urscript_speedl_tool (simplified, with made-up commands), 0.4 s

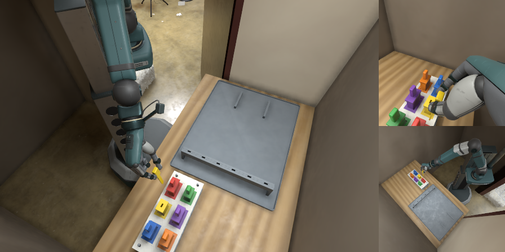R -97 601 270, 51 83 -22, -41 1 -91, 7, tips 15 31 125, 15 62 126, 7 43 70. Base. Camera 828, 0 81 58, 100 0 0

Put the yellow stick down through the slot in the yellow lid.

speedl(in_tool([0.079, 0.110, 0.055, 0.06, -0.09, -0.04]), a=5)
rq_move(255)
set_thumb([0.000, 0.000, 0.000])
set_index([0.000, 0.000, 0.000])
set_middle([0.000, 0.000, 0.000])
set_base([0.000, 0.000, 0.000])
